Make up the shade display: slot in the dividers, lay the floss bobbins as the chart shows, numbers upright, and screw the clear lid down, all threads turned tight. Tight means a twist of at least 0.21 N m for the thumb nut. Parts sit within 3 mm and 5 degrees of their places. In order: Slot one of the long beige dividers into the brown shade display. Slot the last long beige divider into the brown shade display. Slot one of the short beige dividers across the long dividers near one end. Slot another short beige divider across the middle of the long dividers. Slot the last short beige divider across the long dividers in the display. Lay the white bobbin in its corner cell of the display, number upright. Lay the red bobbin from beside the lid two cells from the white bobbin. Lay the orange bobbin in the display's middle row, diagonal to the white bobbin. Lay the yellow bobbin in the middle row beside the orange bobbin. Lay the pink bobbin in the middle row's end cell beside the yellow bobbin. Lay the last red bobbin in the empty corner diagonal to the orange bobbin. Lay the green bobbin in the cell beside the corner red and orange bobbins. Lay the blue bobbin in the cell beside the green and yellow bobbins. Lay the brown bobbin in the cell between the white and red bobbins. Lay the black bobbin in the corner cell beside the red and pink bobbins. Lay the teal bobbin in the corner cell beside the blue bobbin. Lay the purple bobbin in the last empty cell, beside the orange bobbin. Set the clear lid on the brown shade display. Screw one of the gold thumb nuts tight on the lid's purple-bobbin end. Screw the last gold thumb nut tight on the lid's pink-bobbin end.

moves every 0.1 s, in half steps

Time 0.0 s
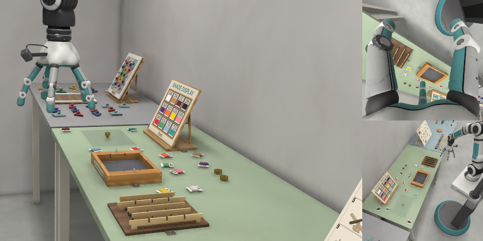C512 R425559557500600500498500600158t500410647i585472647m553573647r447573647l415472647e355430590

R498498500
B503503500
B512512500
B523524500
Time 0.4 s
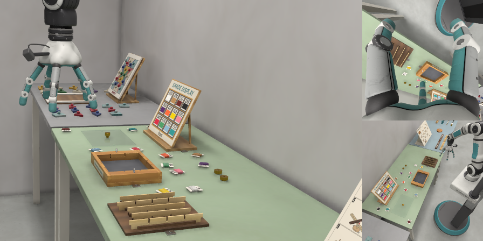C512 R427558559500600500498500600158t500410647i585472647m553573647r447573647l415472647e357430592

B533534500
B538538501
B537538501
B532533500
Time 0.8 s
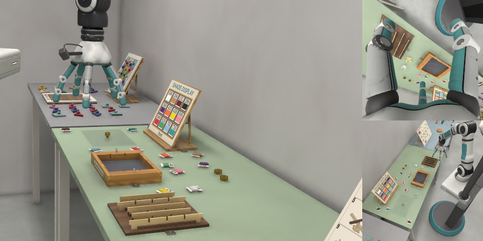C512 R444559577499600500498500600158t500410647i585472647m553573647r447573647l415472647e371430608

B524524500
B513513500
hold
hold
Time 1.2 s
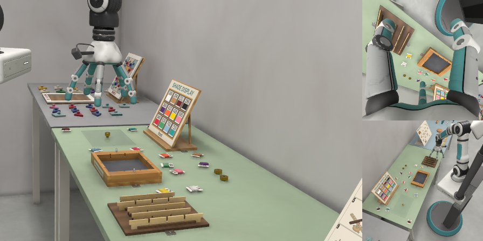C512 R448558582500600500498500600158t500410647i585472647m553573647r447573647l415472647e378430615

hold
hold
hold
hold
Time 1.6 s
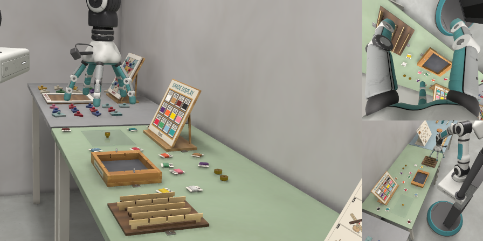C512 R448559582500600500498500600158t500410647i585472647m553573647r447573647l415472647e378430614

hold
hold
hold
R503504497t500504500i496501500m498497500r502497500l504501500
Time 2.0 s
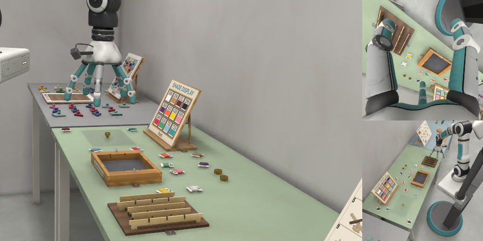C512 R448559582500600500498500600158t500410647i585472647m553573647r447573647l415472647e378430615

R507510496500498500500t500507500i493502500m496494500r504494500l507502500
R512516495t500510500i491503500m494492500r506492500l509503500
R517520492500498500500t500510500i491503500m494492500r506492500l509503500
R519524490500496500500t500509500i490503500m494492500r506492500l510503500
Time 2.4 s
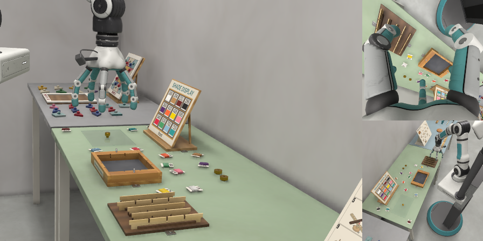C512 R452563580499600500496500600139t500422647i574476647m546563647r454563647l426476647e382432613

R521526491t500506500i490504500m494491500r506491500l510504500
R521526491500496498500t500505500i490504500m494491500r506491500l510504500
R521528491500494498500t500505500i490503500m494491500r506491500l510503500
R521528489t500506500i490503500m493491500r507491500l510503500
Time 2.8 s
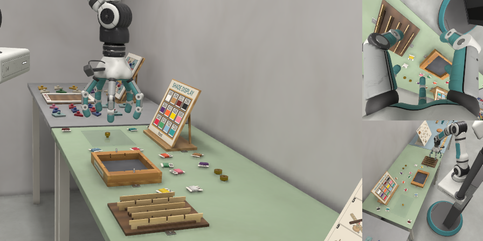C512 R457569578500600500493500600118t500430647i562480647m538552647r462552647l438480647e388436610

R523528489500494500500t500507500i489503500m493491500r507491500l511503500
R523528489500494500500t500508500i489503500m493491500r507491500l511503500
R521528491498494500500t500509500i489504500m493491500r507491500l511504500
R521526491499494498500t500509500i489504500m493491500r507491500l511504500
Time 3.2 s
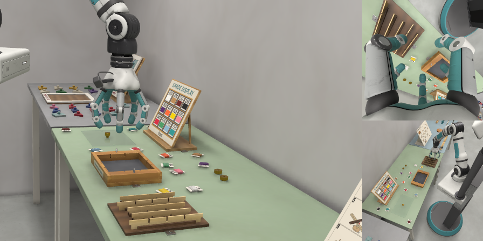C512 R462575576499600500488500599093t500440647i549484647m530542647r470542647l451484647e395441607

R523526491500494498500t500509500i489504500m493491500r507491500l511504500
R521528491500494500500t500509500i489504500m493490500r507490500l511504500
R523528489500492500500t500510500i489504500m493490500r507490500l511504500
R523528489500492498500t500510500i489504500m493490500r507490500l511504500
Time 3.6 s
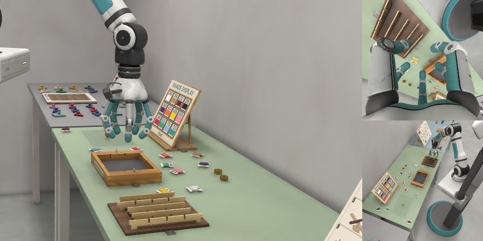C512 R468582574499600500483500599067t500452647i537488647m522531647r478531647l463488647e401447604

R521528491500494498500t500511499i489503499m493490499r507490499l511503499
R521526491498494500500t500511499i488503499m493490499r507490499l512503499
R523526491498494500500t500511500i492502500m497495500r503495500l506502500
R523528491500494500500t500511500m497496500r503496500l505502500
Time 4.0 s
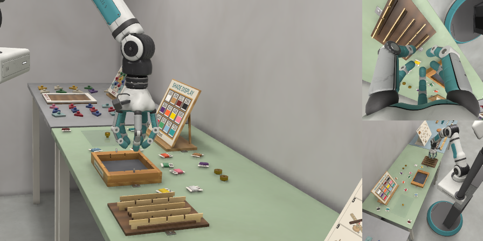C512 R473588572500600500479500598042t500465647i525492647m516521647r484521647l474492647e407452602

R521528491500492498500t500511500i496502500m498497500r502497500l504502500
R521528491500492498500t500509500i499501500m499499500r501499500l502500500
R521528491500494500500t500507497i487504494m492489494r508489494l513504494
R521530491500494500500t500501500i499500500m499499500r501499500l501500500
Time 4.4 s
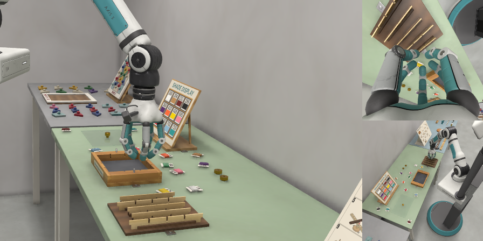C512 R478595570499600500474500596025t500476645i518494645m511515644r489515644l482494644e412459600

R521530491500494498500t500502501l500500501
R519530490500494498500t500506498i494502497m496495497r504495497l506502497
R518528492498494500500t500500501i502499501m501502501r499502501l498499501
R518530492498496500500t500501500i499500500m499499500r501499500l501500500
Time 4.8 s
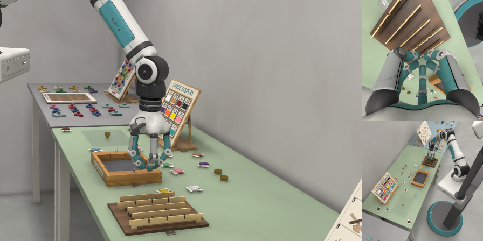C512 R483601568500600500469500595023t500478646i517494645m510515645r490515645l483494645e416466598

R518530492500496500500t500498502i505498503m503505503r497505503l495498503
R516532494500496500500i503499501
R514532493500496498500m502502501r498502501
R511530497500496498500
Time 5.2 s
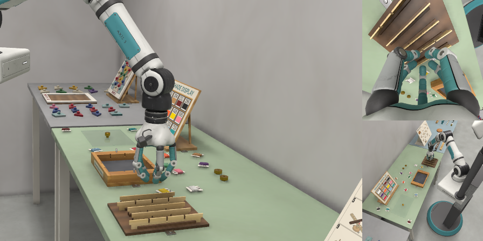C512 R486609566500600500466500594029t500477647i521493646m513518647r487518647l479493647e420474596

R507524496l499500500
R504520499498498500500
R500516498
R498510500500498500500
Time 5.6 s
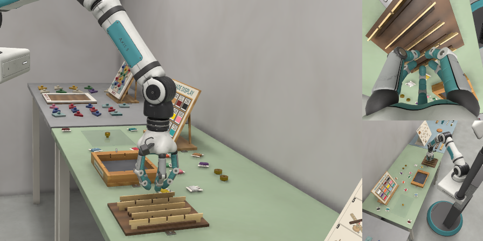C512 R488613566500600500465500594029t500477647i521493646m513518647r487518647l479493647e421478596

R498502500
hold
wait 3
R498496501
hold
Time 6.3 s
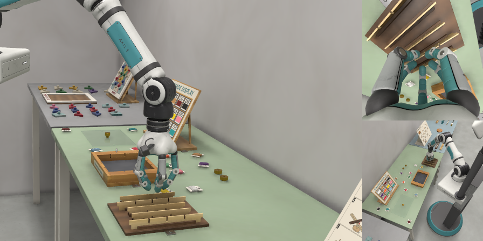C512 R488613566500600500465500594029t500477647i521493646m513518647r487518647l479493647e422479595

R498496501
hold
hold
R494524500
R491548502
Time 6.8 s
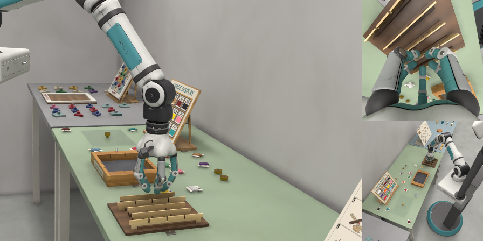C512 R487617566500600500465500594029t500477647i521493646m513518647r487518647l479493647e422480595

R493552502
R498538501
R496524501
R498514501
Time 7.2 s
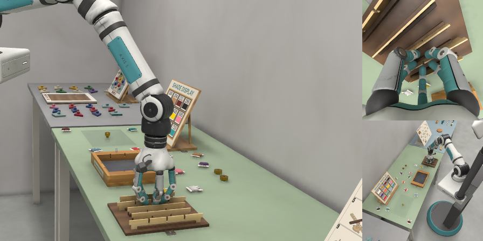C512 R486625566500600500465500594029t500477647i521493646m513518647r487518647l479493647e424486594

hold
hold
R498498500
hold
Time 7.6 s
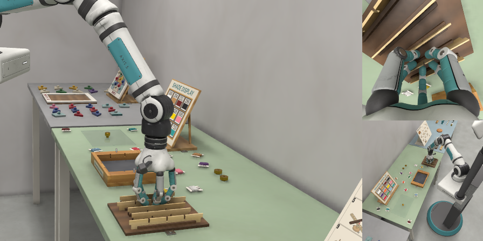C512 R487625566500600500465500594029t500477647i521493646m513518647r487518647l479493647e424487594

Rt500503500i499501500m499498500r501498500l502501500
Rt500506500i496502500m497496500r503496500l505502500
Rm497496500r503496500
Rt500506500i495501500m497496500r504496500l505502500
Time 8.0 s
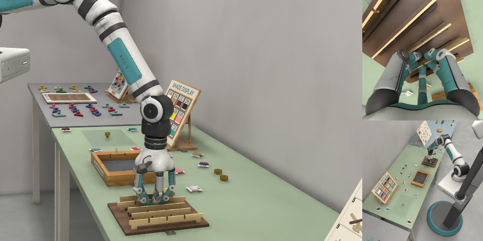C512 R487625566500600500465500594021t500482647i519494647m511515647r489515647l482494647e424487594

Rt500506500i495501500m496495500r504495500l506502500
Rt500506500i495501500l506502500
Rt500506499i495502500l506502499
Rt500506499i495502500m500499499r500499499l507502499
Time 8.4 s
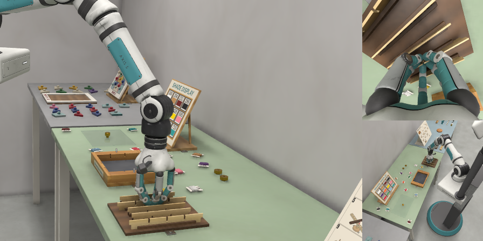C512 R487625566500600500465500594011t500489647i513495647m508512648r492512648l487496648e424487594

Rt500506500i495502500m500500499l507503499
Rt500506499i494502499l508503500
Rt500505499i492503500l509503501
Ri491503501
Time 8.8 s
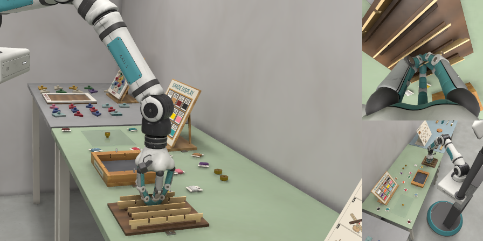C512 R487624566500600500465500594012t500491649i511497650m509514648r491514648l490498651e424486594

Rt500506497i492502496m497494497r503494497l509502494
Rt500507496i493502493l508502493
hold
Rt500506496m497494497r503494497l508503494
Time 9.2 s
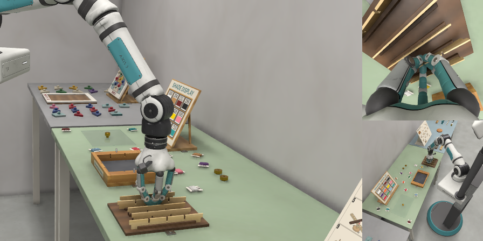C512 R487625566500600500465500594009t500493648i511498648m508513647r492513647l490498649e424487594

R496492501
R496472501t500505497i494502496l508503496
R496448509500504500500l507503496
R491430535500518500500t500504497
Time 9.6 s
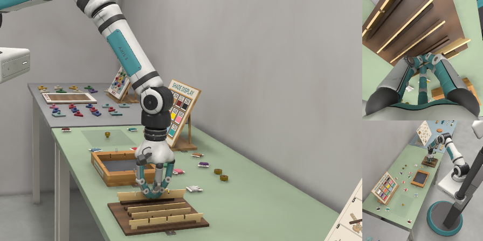C512 R486620567500600500466500594009t500493647i511498648m508513647r492513647l490498649e423482595

R482432562500532500500
R474456586500544500500i495502496
R471482600500552502500l506503496
R472494602500556502500i495502497
